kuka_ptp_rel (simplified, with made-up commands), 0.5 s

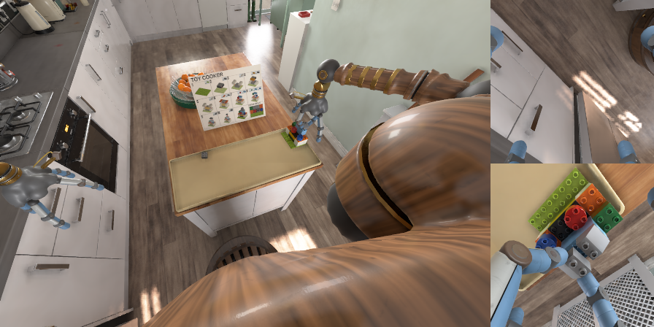R joints 86 91 -103 106 -93 77 -69, 545 -590 134, 0 0 -100, -3 -100 0, 24, tips 0 -21 178, 116 0 177, -1 23 178, -116 0 176. L joints 75 106 -113 110 98 -64 120, 579 503 163, 0 0 -100, 0 -100 0, 195, tips 0 110 179, 110 0 179, 0 -110 179, -110 0 179. Torso joints 440. Camera 98 -29 770, 48 -22 -85, -42 -91 0

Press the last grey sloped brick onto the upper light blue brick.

R: PTP_REL {A1 -0.66, A2 -0.95, A3 -0.98, A4 -1.11, A5 -0.93, A6 -0.77, A7 -0.20}
R: GRIP(9.9)
